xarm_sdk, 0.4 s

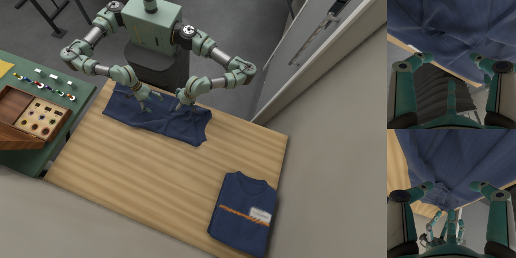R 407 142 897, 0 42 -91, -100 0 0, 80, tips 0 -48 147, 41 24 147, -41 24 147. L 341 287 897, 0 -34 -94, 98 -17 6, 79, tips 0 48 147, 41 -24 147, -41 -24 146. Base. Camera 778 493 1822, -32 -8 -94, -36 93 4
right.set_servo_cartesian([406.7, 141.8, 897.3, -179.9, 25.0, -90.1])
right.set_gripper_position(476)
right.move_thumb(0.0, -48.1, 146.9)
right.move_index(41.4, 23.8, 146.9)
right.move_middle(-41.3, 23.8, 146.8)
left.set_servo_cartesian([341.1, 287.4, 896.6, 176.5, 19.8, 79.1])
left.set_gripper_position(475)
left.move_thumb(0.0, 47.9, 146.8)
left.move_index(41.1, -23.9, 146.6)
left.move_middle(-41.2, -23.8, 146.5)
base.move(0.0, 0.0, 0.0)

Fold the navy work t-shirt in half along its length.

right.set_servo_cartesian([406.7, 143.5, 896.6, -180.0, 25.2, -90.1])
right.set_gripper_position(479)
right.move_thumb(0.0, -48.5, 146.7)
right.move_index(41.6, 24.5, 146.9)
right.move_middle(-41.5, 24.4, 146.8)
left.set_servo_cartesian([341.0, 288.3, 896.1, 176.5, 19.8, 79.2])
left.set_gripper_position(476)
left.move_thumb(0.0, 48.5, 146.6)
left.move_index(41.2, -23.6, 146.3)
left.move_middle(-41.3, -24.5, 146.5)
base.move(0.0, -59.8, 0.0)
